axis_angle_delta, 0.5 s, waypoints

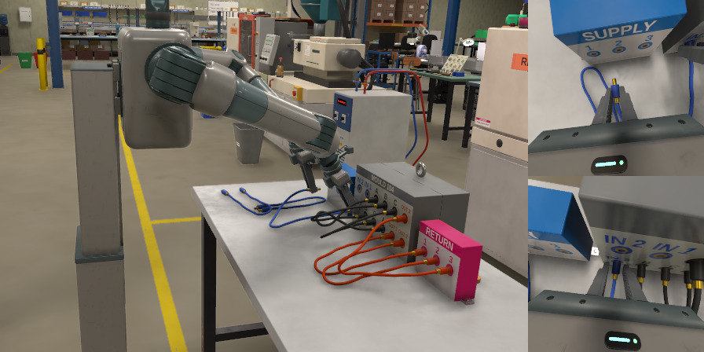R 736 152 911, 50 0 -86, 0 -100 0, 32. L 657 343 929, 35 0 -94, 1 -100 0, 17. Base. Camera -99 -1466 1544, 29 92 -28, 96 -29 3

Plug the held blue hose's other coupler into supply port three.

right position: -3.1 -3.0 8.5
left position: 0.2 -0.9 0.0; rotation: -0.13 0.81 -0.58 0.1; gripper: 0.0
base: 0.0 0.0 0.0
